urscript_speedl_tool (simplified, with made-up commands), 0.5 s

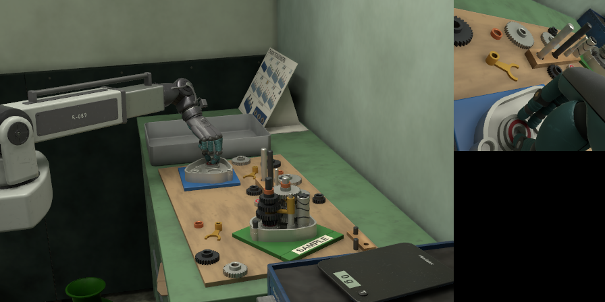R -74 630 1869, -1 100 0, 74 1 -67, 15, tips 15 33 122, 24 64 123, 6 63 123, -9 31 78, -18 32 70. Base. Camera 695, -1 31 95, 100 4 0

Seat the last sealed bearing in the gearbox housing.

speedl(in_tool([-0.002, 0.001, -0.036, 0.00, 0.00, 0.00]), a=5)
rq_move(214)
set_thumb([0.000, 0.000, 0.000])
set_index([0.000, 0.000, 0.000])
set_middle([0.000, 0.000, 0.000])
set_ring([0.000, 0.000, 0.000])
set_little([0.000, 0.000, 0.000])
set_base([0.000, 0.000, 0.000])
